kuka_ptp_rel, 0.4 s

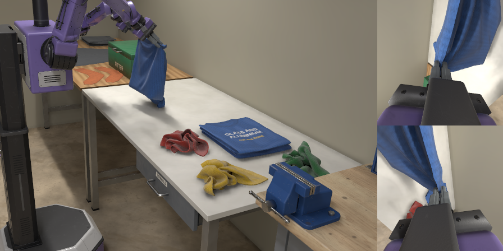R joints 170 14 32 118 -61 -42 -2, 537 -111 1169, 72 0 -70, 70 -1 72, 7. L joints 89 38 116 118 -81 -124 22, 535 104 1170, 72 0 -69, -69 0 -72, 7. Torso joints 754. Base. Camera -284 -1876 1546, 46 81 -37, 88 -48 5

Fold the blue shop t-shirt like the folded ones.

R: PTP_REL {A1 0.36, A2 0.14, A3 -0.02, A4 0.34, A5 -0.02, A6 0.00, A7 0.10}
R: GRIP(4.8)
L: PTP_REL {A1 0.22, A2 0.00, A3 -0.07, A4 0.24, A5 0.27, A6 -0.24, A7 0.38}
L: GRIP(5.0)
